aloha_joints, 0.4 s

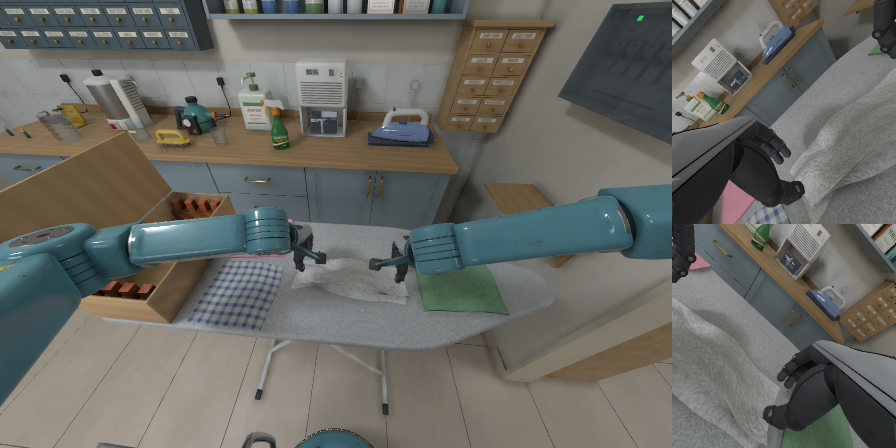R joints 104 30 -118 118 46 -71 104, 476 -107 948, 0 0 -100, 100 -4 0, 38, tips 15 20 124, 21 73 125, 4 73 125. L joints 74 39 -83 117 36 -83 77, 484 124 948, 0 0 -100, -100 3 0, 38, tips 15 -21 124, 21 -73 125, 4 -74 125. Torso joints 336. Base. Head 6 43. Camera 141 9 1397, 73 7 -68, 10 -99 0
[1.289, 0.679, -1.444, 2.050, 0.628, -1.444, 1.346, 0.39, 0.015, -0.021, 0.124, 0.021, -0.073, 0.125, 0.004, -0.074, 0.125, 1.813, 0.522, -2.055, 2.055, 0.795, -1.234, 1.824, 0.40, 0.015, 0.020, 0.124, 0.021, 0.073, 0.125, 0.004, 0.073, 0.125, 0.336, 0.000, 0.000, 0.000, 0.101, 0.752]

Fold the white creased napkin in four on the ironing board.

[1.298, 0.663, -1.434, 2.001, 0.642, -1.424, 1.318, 0.39, 0.015, -0.020, 0.124, 0.021, -0.073, 0.125, 0.004, -0.074, 0.125, 1.812, 0.521, -2.047, 2.013, 0.801, -1.211, 1.792, 0.40, 0.015, 0.020, 0.124, 0.021, 0.074, 0.125, 0.004, 0.073, 0.125, 0.336, 0.000, 0.000, 0.000, 0.100, 0.752]
